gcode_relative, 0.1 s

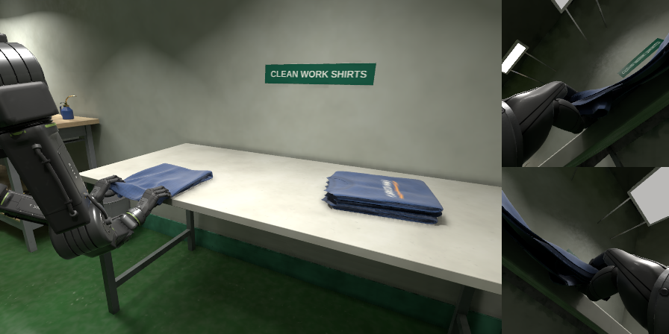R 515 -97 8, 96 -10 -25, 25 -2 97, 4, tips 14 35 102, 18 52 105, 4 51 105, -11 47 103, -24 48 92. L 512 123 9, 98 0 -21, -21 0 -98, 4, tips 14 -37 102, 18 -53 105, 3 -53 105, -11 -50 103, -23 -50 92. Base. Camera -163 -782 408, 85 43 -30, 45 -89 1

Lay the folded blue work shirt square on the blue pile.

T1 G91 G1 X0.0 Y-0.4 Z3.4 A-0.3 B0.4 C0.0 S0.0
T2 G91 G1 X0.0 Y0.0 Z3.0 A-0.3 B0.4 C0.5 S0.0
T2 M100 (thumb) 0.0 -1.1 -0.6
